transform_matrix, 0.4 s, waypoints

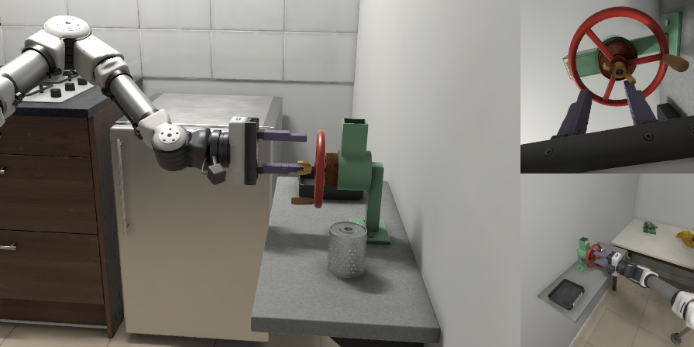R 800 136 135, 100 0 0, 0 -2 -100, 44. Base. Camera 811 -800 421, -8 94 -33, 100 9 1
matrix: -0.003 -0.003 1.000 0.800 -1.000 -0.022 -0.003 0.136 0.022 -1.000 -0.002 0.135; gripper: 0.044
base: 0.000 0.000 0.000

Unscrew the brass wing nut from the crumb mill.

matrix: -0.005 -0.009 1.000 0.801 -0.997 0.083 -0.004 0.099 -0.083 -0.996 -0.010 0.120
base: 0.001 0.000 0.000
